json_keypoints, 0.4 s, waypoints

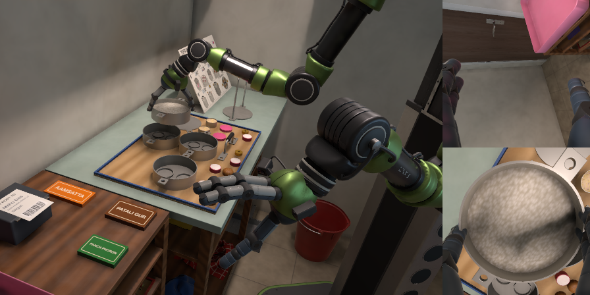R 573 -477 158, 7 -23 -97, -98 -19 -3, 126, tips 0 -72 146, 12 80 143, -12 80 143. L 565 317 324, 92 18 -34, -33 -6 -94, 126, tips 0 75 145, 12 -74 147, -12 -74 147. Base. Camera 672 670 663, -22 -84 -49, -97 19 12
{"right": {"points": [564.3, -449.9, 274.3, 644.5, -463.3, 159.8, 501.2, -491.4, 155.9], "thumb": [0.0, -71.9, 145.7], "index": [11.5, 80.1, 143.1], "middle": [-11.5, 80.1, 142.9]}, "left": {"points": [454.2, 294.8, 364.6, 540.9, 312.3, 255.4, 589.2, 321.6, 393.0], "thumb": [0.0, 75.2, 145.4], "index": [11.5, -74.1, 146.5], "middle": [-11.5, -74.1, 146.5]}, "base": [0.0, 0.0, 0.000]}

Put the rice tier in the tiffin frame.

{"right": {"points": [492.1, -531.5, 307.0, 568.4, -545.7, 191.8, 431.4, -573.2, 189.3], "thumb": [0.0, -31.2, 151.6], "index": [11.5, 48.8, 152.2], "middle": [-11.5, 50.6, 152.1]}, "left": {"points": [454.2, 295.3, 364.4, 540.9, 312.8, 255.3, 589.2, 322.1, 392.8]}, "base": [-0.1, -0.1, 0.000]}
